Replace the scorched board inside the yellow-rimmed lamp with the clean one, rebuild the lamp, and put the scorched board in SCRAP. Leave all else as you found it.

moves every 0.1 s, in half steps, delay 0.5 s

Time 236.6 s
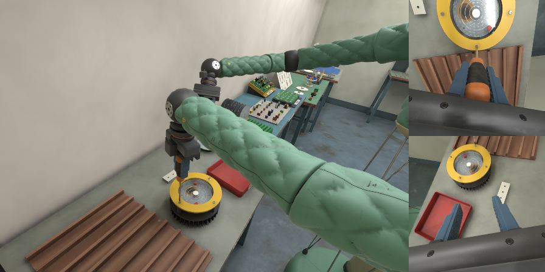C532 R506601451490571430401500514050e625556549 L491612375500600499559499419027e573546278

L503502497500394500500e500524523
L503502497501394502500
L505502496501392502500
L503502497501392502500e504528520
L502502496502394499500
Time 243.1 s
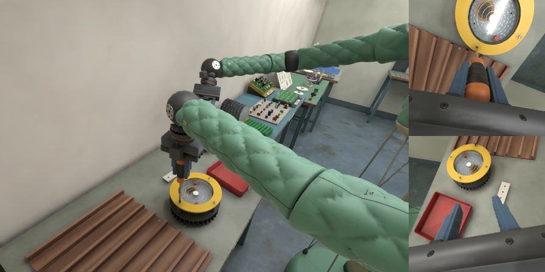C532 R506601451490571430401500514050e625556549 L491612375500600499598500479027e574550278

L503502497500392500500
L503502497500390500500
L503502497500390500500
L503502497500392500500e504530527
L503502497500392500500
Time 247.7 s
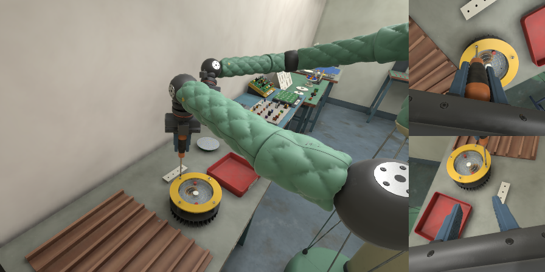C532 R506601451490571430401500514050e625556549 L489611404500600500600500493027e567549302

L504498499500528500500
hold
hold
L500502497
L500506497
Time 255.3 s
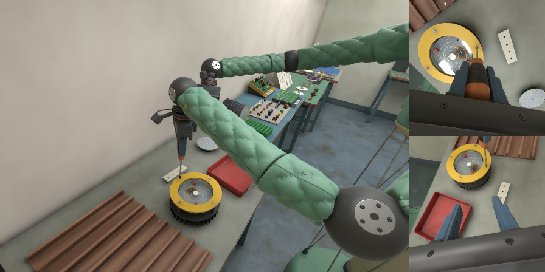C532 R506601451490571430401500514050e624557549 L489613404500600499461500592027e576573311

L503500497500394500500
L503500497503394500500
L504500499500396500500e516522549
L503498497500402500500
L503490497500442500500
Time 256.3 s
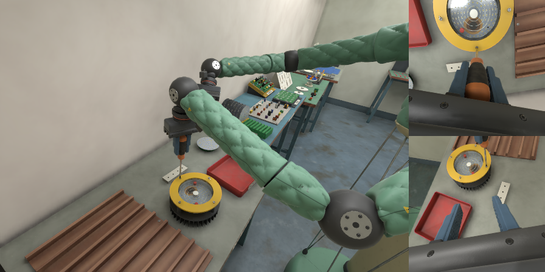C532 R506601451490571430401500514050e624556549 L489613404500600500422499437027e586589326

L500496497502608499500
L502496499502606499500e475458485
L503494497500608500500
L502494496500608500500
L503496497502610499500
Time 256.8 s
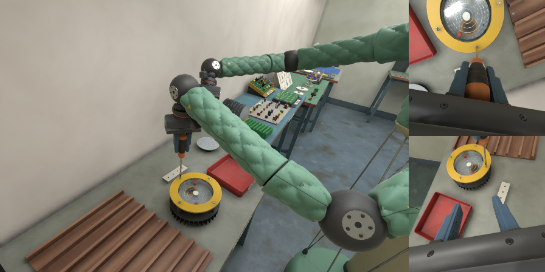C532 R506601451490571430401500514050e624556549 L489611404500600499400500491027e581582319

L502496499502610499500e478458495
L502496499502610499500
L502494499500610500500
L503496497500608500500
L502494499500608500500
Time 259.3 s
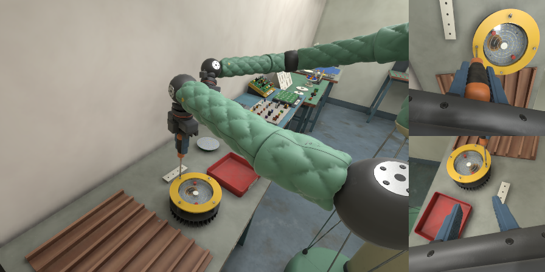C532 R506601451490571430401500514050e625556549 L489611404500600499562500421027e567550302

L502500496501410502500e503522526
L503500497500396500500
L503500497500394500500
L503500497500394500500e506524526
L503500497500392500500
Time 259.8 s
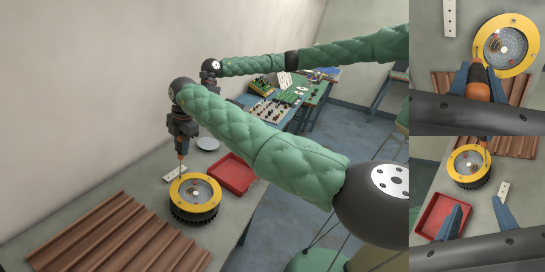C532 R507601451490571430401500514050e625557549 L489613404500600500576500435027e568553303

L503500497500394500500
L503500497500394500500
L503500497500392500500
L503500497500392500500e510526531
L505500496500392500500
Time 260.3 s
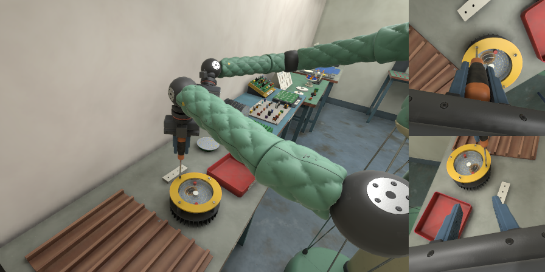C532 R506601451490571430401500514050e625557549 L489613404500600500597500523027e570559305

L503500497500394500500
L503500497500396500500e509526534
L503500497500394500500
L503500497501394502500
L503500497500392500500e513528538
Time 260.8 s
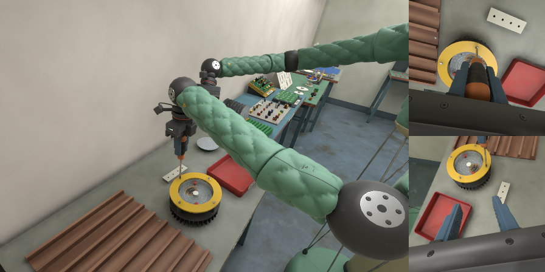C532 R506601451490571430401500514050e624556549 L489613404500600500537500593027e573567308

L503500497502394499500
L503500497500392500500
L503500497501396502500e513526541
L503500497501394502500
L503500497500392500500
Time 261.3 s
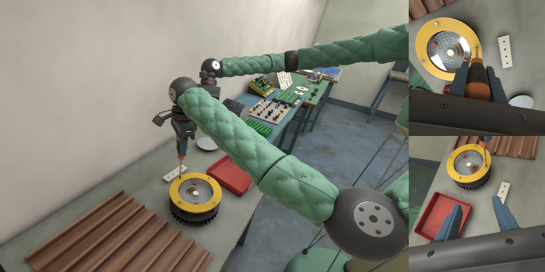C532 R506601451490571430401500514050e624556549 L489613403500600500446500584027e577575312

L503500497500392500500e515524550
L504500499500392500500
L503500497501402502500
L503492497500442500500
L503482497502490499500
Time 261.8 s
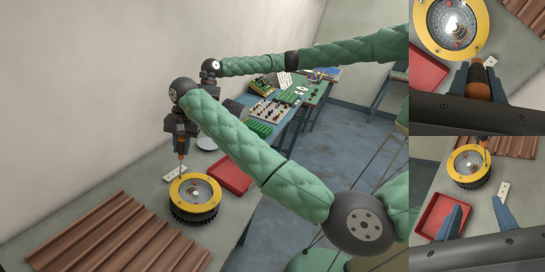C532 R506601451490571430401500514050e624556549 L489613403500600500400500504027e582583320

L502482499500546500500
L502490499500586500500e471460480
L503494497500606500500e467454472
L502494496502610499500
L502494499502608499500
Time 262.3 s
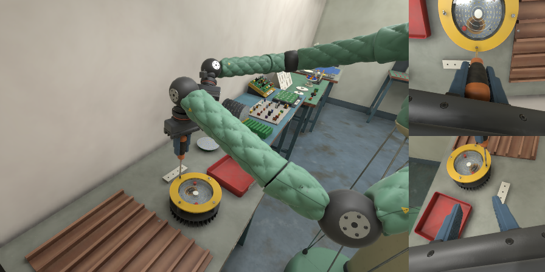C532 R506601451490571430401500514050e624556549 L489612403500600500424500435027e586589326

L502496499502608499500
L502496499500608500500e474456487
L503496497501610502500
L503494497502608499500
L502496496502608499500
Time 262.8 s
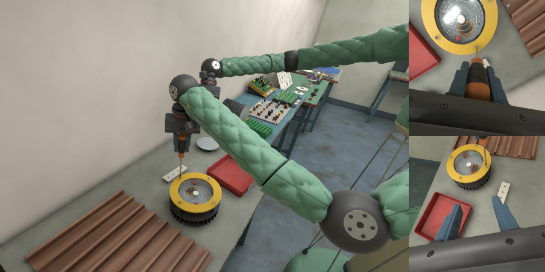C532 R506601451490571430401500514050e624556549 L489611403500600500401500510027e580581318

L502494499500608500500e477458500
L503496500500610500500
L502494499500608500500
L503496497502608499500
L503496497500610500500e481464505
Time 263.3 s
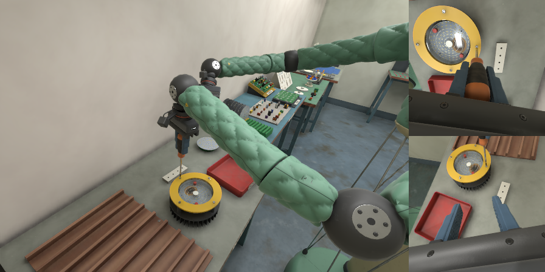C532 R506601451490571430401500514050e625556549 L489611403500600500454500589027e575572311

L502496499500608500500
L500494497500610500500
L503496497502608499500
L503496497500608500500
L504496499500608500500e486472514
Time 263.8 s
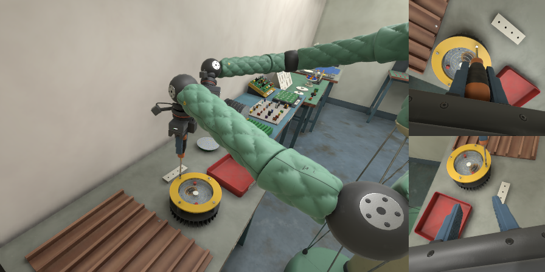C532 R506601451490571430401500514050e625556549 L489611404500600500548500588027e572563306

L502494499500608500500
L502494499500608500500
L503496497500608500500
L503496497502600499500e490478516
L503498497502566499500
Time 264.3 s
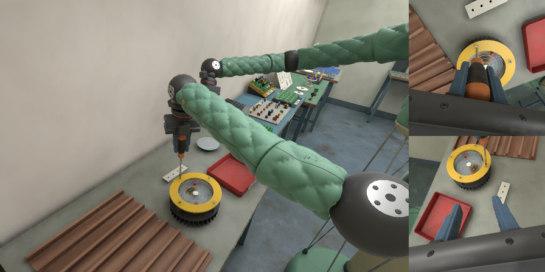C532 R506601451490571430401500514050e625556549 L489611404500600500600500507027e569556304

hold
hold
hold
L502504496500496500500
L502512496500490500500
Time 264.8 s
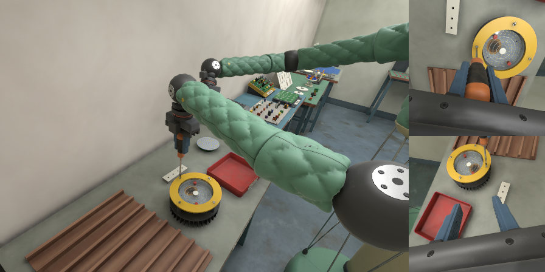C532 R506601451490571430401500514050e625556549 L489611404501600500565499424027e567550303

L500510497501480502500
L502502499498464501500
L502500499498436501500
L503500497500410503500
L502500496501396502500e506524523
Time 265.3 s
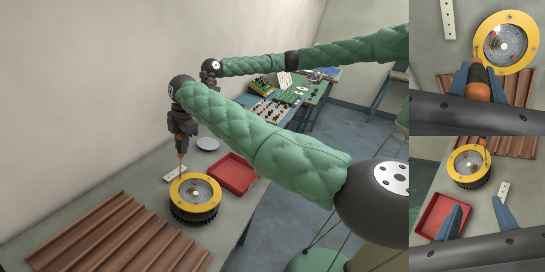C532 R506601451490571430401500514050e625556549 L489612403501600500563499423027e567551303

L502500496501392502500
L503500497500392500500
L503500497500394500500
L503500497500392500500e505524529
L503500497500396500500
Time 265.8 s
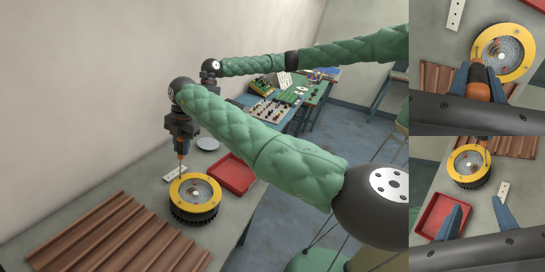C532 R506601451490571430401500514050e625556549 L489613404500600500594500465027e569555304

L503500497500394500500
L503500497500394500500
L503500497500392500500e508526532
L503500497500394500500
L503500497500394500500
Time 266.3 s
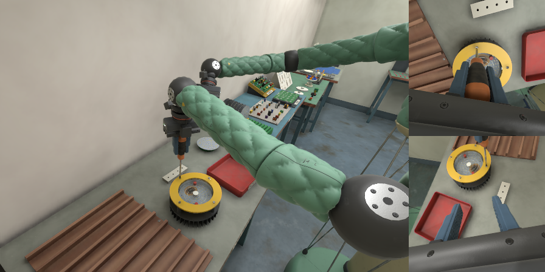C532 R506601451490571430401500514050e624556549 L489613403500600500581500558027e571562306

L503500497500394500500
L503500497500392500500e512528537
L505500496501392502500
L505500496500396500500
L503500497500396500500e513526541
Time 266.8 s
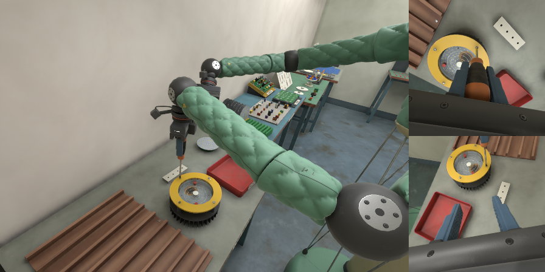C532 R506601451490571430401500514050e624556549 L489613403500600500500500600027e574569309

L503500497502394499500
L503500497500392500500
L504500499500394500500e515524547
L503500497500394500500
L503500497500394500500
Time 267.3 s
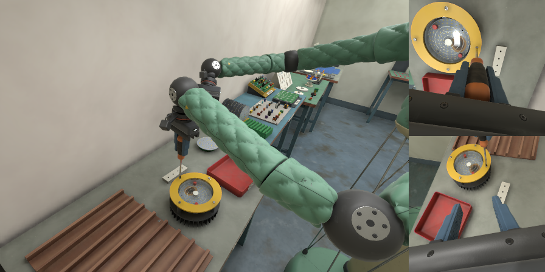C532 R506601451490571430401500514050e624556549 L489613403500600500418500558027e579578315

L503500497500402500500
L503492497500440500500
L503482497500490500500
L503482497500544500500e477470493
L502488499500586500500e470458478
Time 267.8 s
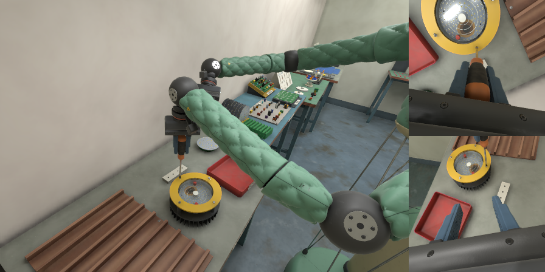C532 R506601451490571430401500514050e624556549 L489613403500600500406500466027e584587323

L500494497502606499500e468456477
L502496499502610499500
L503496497502610499500
L502494499502610499500e475456485
L502494499500610500500
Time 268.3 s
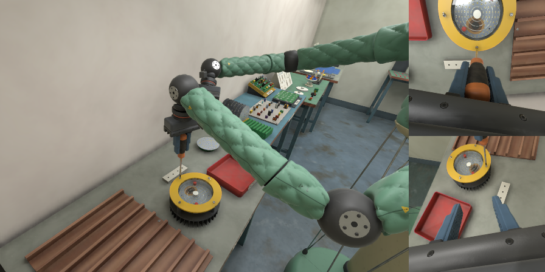C532 R506601451490571430401500514050e624556549 L489611403500600499412499452027e583586323

L502496496500608500500
L503496497502608499500
L500494497502608499500e478458495
L502494499500608500500
L502496499500606500500
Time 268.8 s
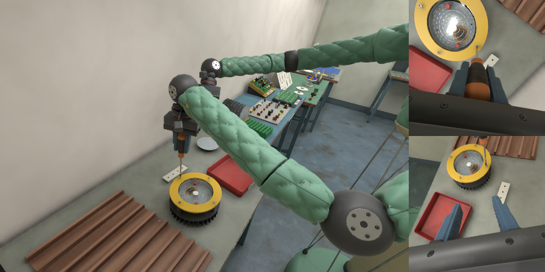C532 R506601451490571430401500514050e625556549 L489611403500600500412500548027e578576314

L504496499502606499500
L502496499502608499500e483464504
L502496499500608500500
L502496499500610500500
L504496499500610500500
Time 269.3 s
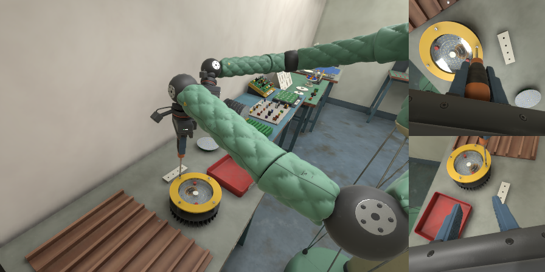C532 R506601451490571430401500514050e625556549 L489611403500600500492500600027e574568309

L503494497500610500500
L503494497502610499500e485468510
L503496497502610499500
L502496499501610502500
L502496499500612500500
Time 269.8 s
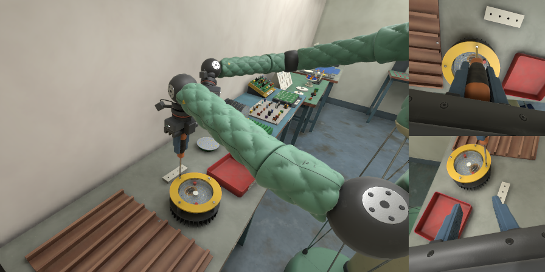C532 R506601451490571430401500514050e625556549 L489611404500600500578500562027e570560305

L503496497500610500500
L503494497500600500500e490476516
L503496497500564500500
hold
hold
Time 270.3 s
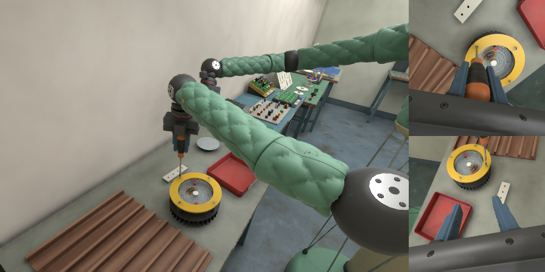C532 R506601451490571430401500514050e625556549 L489611404500600500595500468027e568553303

hold
L503506497501496502500
L503516497501492502500
L503512497500480500500
L502502499500464500500
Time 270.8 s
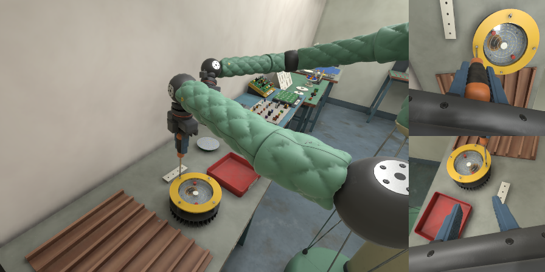C532 R506601451490571430401500514050e625556549 L489611404500600499562499421027e567550303

L502502499500434500500
L502502499500408500500e505520525
L503502497501396502500
L503502497501392502500
L503502497501392502500
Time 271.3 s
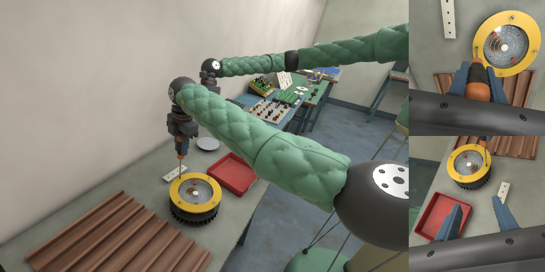C532 R507601451490571430401500514050e625556549 L489613404500600500567500426027e567551303

L503502497500392500500e505526529
L503502497500394500500
L503502497500392500500
L503502497500394500500
L503502497503392500500e510528531
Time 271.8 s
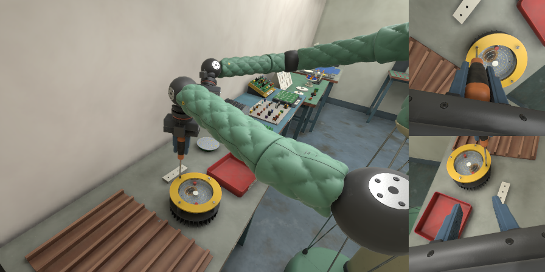C532 R506601451490571430401500514050e624556549 L489613404500600500600500504027e570558305

L503502497503392500500
L503502497500394500500
L503502497500392500500
L503502497500392500500e511528532
L503502497501394502500
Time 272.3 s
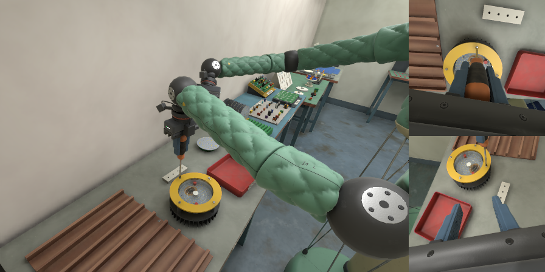C532 R506601451490571430401500514050e624556549 L489613404500600499554500584027e572565307

L503502497501394502500
L503502497501392502500
L503502497501390502500e514528540
L503502497501390502500
L503502497500392500500
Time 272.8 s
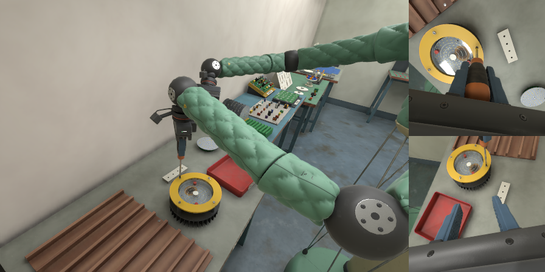C532 R506601451490571430401500514050e624557549 L489613403500600500463500593027e576573311

L503502497500392500500e514526546
L503502497501392502500
L505502496501394502500
L503500497500402500500
L503492497500440500500
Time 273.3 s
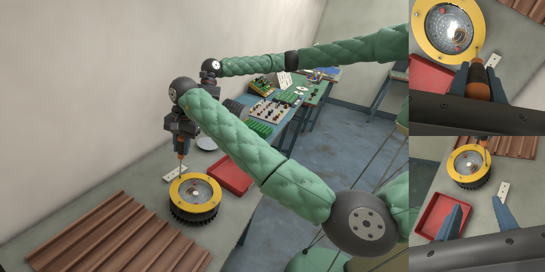C532 R506601451490571430401500514050e624556549 L489613403500600500403500522027e581581318

L503484497500490500500
L503482497500544500500
L503488497500584500500e472460481
L503494497500604500500e469454474
L502496496502608499500
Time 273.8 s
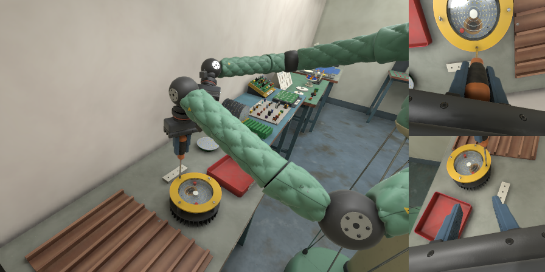C532 R506601451490571430401500514050e624557549 L489613403500600500422500437027e586589326

L500496497502608499500
L502496499502610499500e473456486
L502496499500610500500
L500496497500608500500
L502496499502610499500
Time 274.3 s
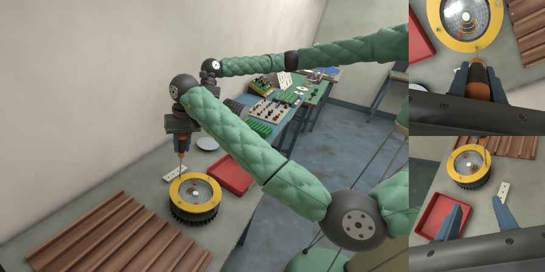C532 R506601451490571430401500514050e624556549 L489611403499600499401499490027e581582319

L502496499502610499500e476460496
L502494499500610500500
L502494499500610500500
L503494497502610499500
L503496497502608499500e483464504
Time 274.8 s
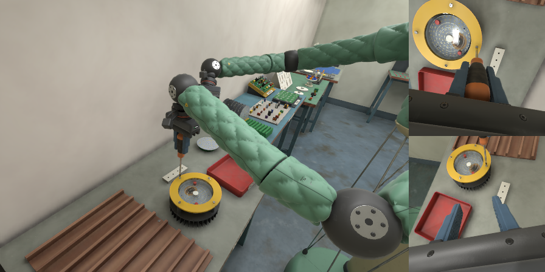C532 R506601451490571430401500514050e625556549 L489611403500600500437500578027e576573312

L504496499500608500500
L503496500500608500500
L502496499500608500500
L500496497500606500500e486470511
L503494497500610500500
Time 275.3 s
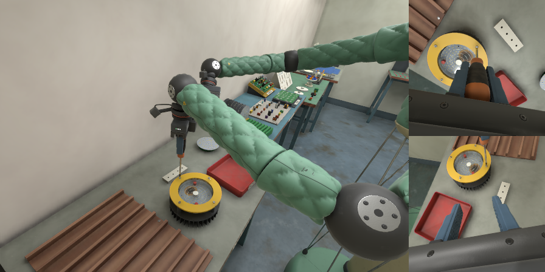C532 R506601451490571430401500514050e625556549 L489611403500600500531500595027e572565307

L504496499502608499500
L504496499502608499500
L503496497500610500500e487472513
L503496497501610502500
L502494499501602502500
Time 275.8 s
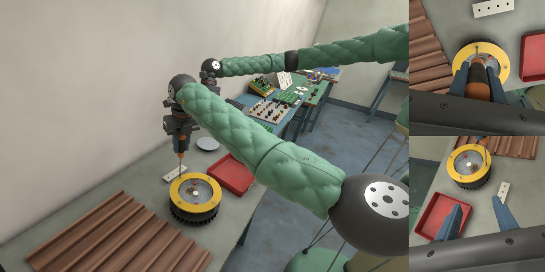C532 R506601451490571430401500514050e625556549 L489611403500600499596500527027e569557304

L503496497500564500500
L503494497500526500500
hold
hold
L500506497500494500500
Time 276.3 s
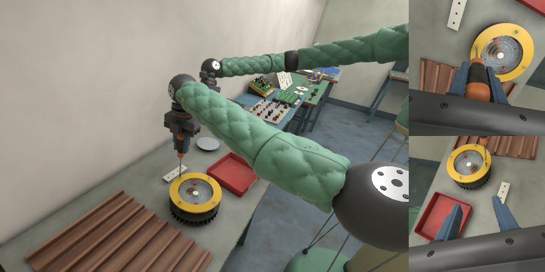C532 R506601451490571430401500514050e625556549 L489611404500600500576500435027e567551302

L500514497500490500500
L502512499500480500500
L503502497500464500500
L503502497501436502500e502514522
L503502497501408502500
